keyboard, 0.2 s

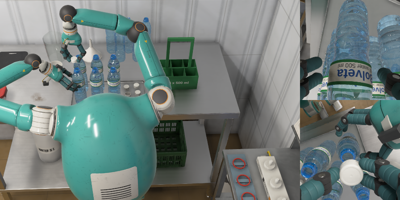R -319 1089 1339, -1 100 -1, -97 -1 24, 23, tips 0 -20 145, 12 19 146, -12 20 146. L -334 1226 1330, 65 72 25, -37 2 93, 71, tips 0 45 145, 12 -44 147, -12 -44 147. Base. Camera 1384, 2 71 70, 100 -3 0

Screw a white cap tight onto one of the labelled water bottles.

R> x15 L> d12 f6 w6
